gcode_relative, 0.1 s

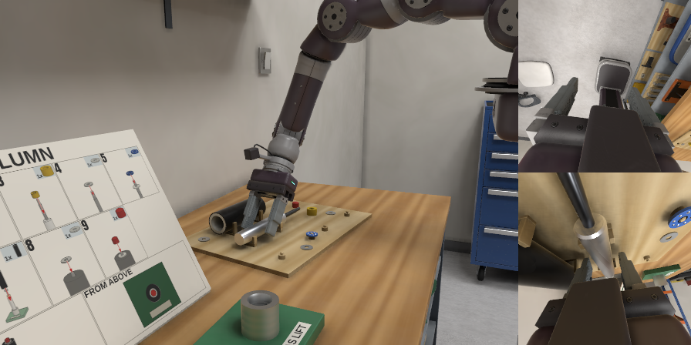R 82 -644 35, 56 -8 -82, 16 99 1, 51. L 381 157 232, 0 0 -100, 0 -100 0, 94. Base. Camera 879 -250 356, -88 -43 -22, -44 90 -2

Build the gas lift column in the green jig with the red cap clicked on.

T1 G91 G1 X-0.2 Y0.0 Z-0.8 A0.0 B0.0 C0.0 S11.0
